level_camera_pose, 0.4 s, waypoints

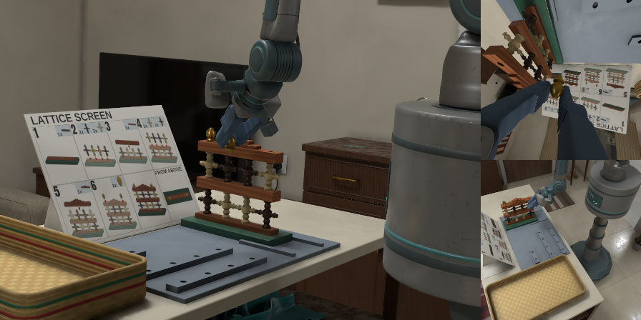R -21 228 1610, -35 68 64, -88 0 -48, 19. Base. Camera 1329, 1 17 99, 100 -5 0
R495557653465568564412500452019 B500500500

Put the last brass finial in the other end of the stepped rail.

R513550667486568572402500480000 B501499500
